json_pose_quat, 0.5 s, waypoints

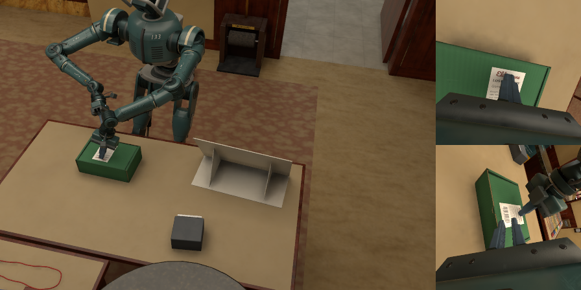R 494 -36 140, 64 58 -51, 58 8 81, 14. L 623 17 100, 25 -22 -94, 12 -96 26, 0. Base. Camera 1607 935 1470, -65 -24 -72, -37 93 2
{"right": {"position": [0.494, -0.036, 0.140], "rotation": [0.121, 0.480, 0.723, 0.482], "gripper": 0.014}, "left": {"position": [0.623, 0.017, 0.100], "rotation": [0.123, 0.982, 0.077, 0.118], "gripper": 0.000}, "base": [0.000, 0.000, 0.000]}

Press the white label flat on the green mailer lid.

{"right": {"position": [0.453, -0.072, 0.172], "rotation": [0.120, 0.480, 0.724, 0.482]}, "left": {"position": [0.608, 0.015, 0.107], "rotation": [0.122, 0.983, 0.076, 0.115]}}
